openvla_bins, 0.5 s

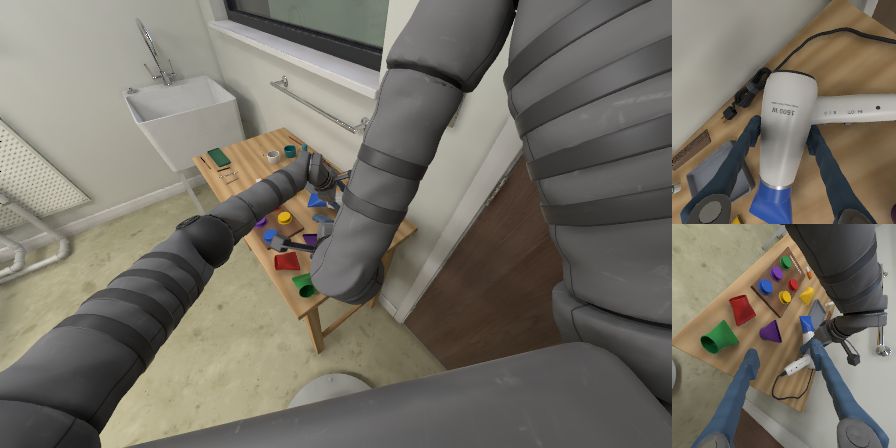R -42 34 544, -23 -11 97, 7 -99 -9, 80. L 33 -86 842, 43 29 86, -10 96 -27, 69. Camera 643, 0 -65 -76

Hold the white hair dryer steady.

128 128 128 128 128 128 164 128 133 135 129 129 129 122
